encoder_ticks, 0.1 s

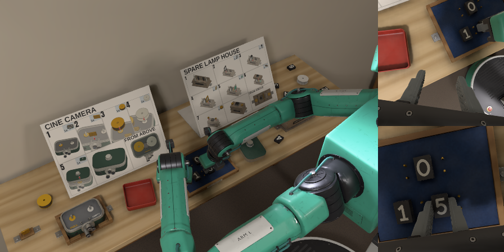R joints 63 -11 -85 76 -135 93 93, 529 203 30, 27 -4 -96, -16 -99 0, 25. L joints 59 84 -67 120 -93 64 -8, 493 394 150, 26 -25 -93, -69 -72 1, 52. Torso joints 664. Base. Camera -171 884 1298, 53 -44 -73, -65 -76 -2
2759,1927,1081,2910,515,3109,3106,25,2724,3001,1286,3418,986,2780,1953,52,664,0,0,2048

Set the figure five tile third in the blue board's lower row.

2758,1927,1079,2907,514,3107,3106,19,2724,3000,1286,3417,986,2780,1952,52,664,0,0,2048
